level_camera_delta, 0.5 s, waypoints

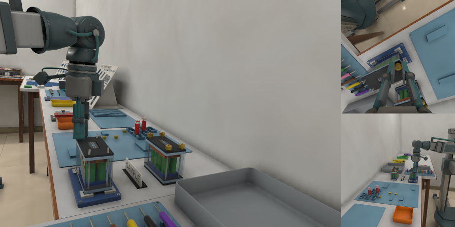R -201 170 546, 0 100 0, -6 0 100, 15. Base. Camera 1086, 2 19 98, 100 -9 0

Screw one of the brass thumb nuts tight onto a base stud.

R500501500500499500515 B500500500
